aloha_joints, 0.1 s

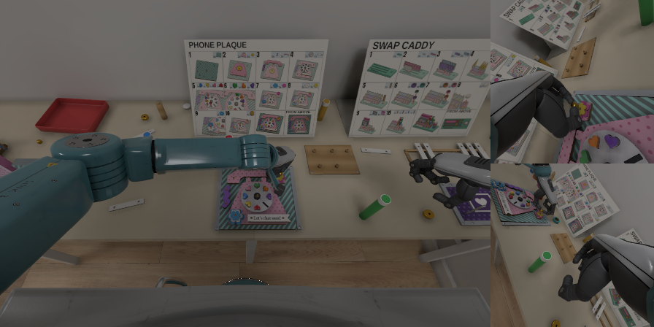R joints 41 106 -67 127 87 -21 -8, 337 -392 953, 1 0 -100, 86 50 0, 17, tips 17 24 107, 17 70 107, 6 44 74. L joints 65 6 -95 80 34 -48 46, 456 -99 820, 1 0 -100, -71 71 -1, 2, tips 17 -34 106, 18 -57 108, 6 -45 62. Torso joints 346. Base. Head 0 57. Camera 125 0 1388, 54 0 -84, 0 -100 0
[1.131, 0.109, -1.657, 1.400, 0.592, -0.843, 0.806, 0.02, 0.017, -0.034, 0.106, 0.018, -0.057, 0.108, 0.006, -0.045, 0.062, 0.709, 1.848, -1.161, 2.223, 1.513, -0.367, -0.131, 0.18, 0.017, 0.024, 0.107, 0.017, 0.070, 0.107, 0.006, 0.044, 0.074, 0.346, 0.000, 0.000, 0.000, 0.000, 0.999]

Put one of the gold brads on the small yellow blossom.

[1.126, 0.104, -1.659, 1.387, 0.589, -0.836, 0.803, 0.00, 0.019, -0.046, 0.100, 0.021, -0.044, 0.100, 0.006, -0.045, 0.062, 0.709, 1.848, -1.161, 2.223, 1.514, -0.367, -0.131, 0.18, 0.017, 0.024, 0.107, 0.017, 0.070, 0.107, 0.007, 0.044, 0.074, 0.346, 0.000, 0.000, 0.000, 0.000, 0.998]
